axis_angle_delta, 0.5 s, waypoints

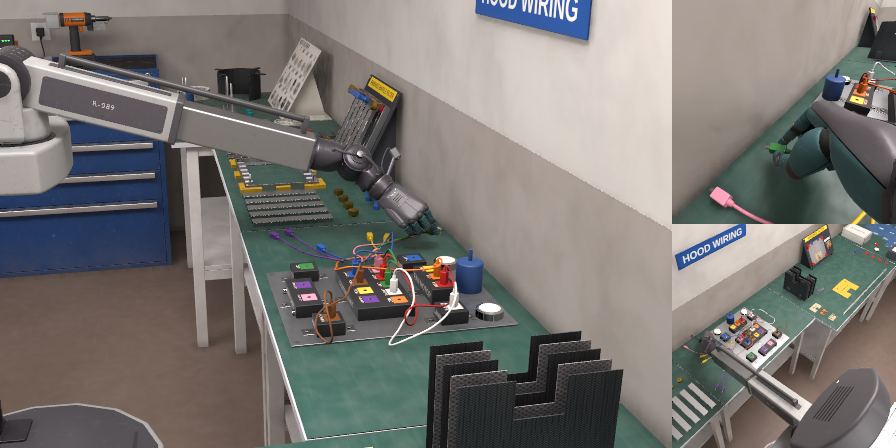R 941 -82 44, 59 22 -78, 35 -94 0, 0, tips 15 39 121, 16 61 122, 7 33 70, -8 28 64, -17 31 56. Base. Camera 452 -1829 678, 15 93 -33, 99 -15 0

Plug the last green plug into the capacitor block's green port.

position: -4.3 -1.4 5.0; rotation: -0.30 0.47 0.83 25.2; thumb: 0.2 1.2 -0.4; index: 0.1 -1.2 -0.3; ring: 0.0 0.0 -0.1; little: 0.1 0.0 0.1
base: 0.0 0.0 0.0
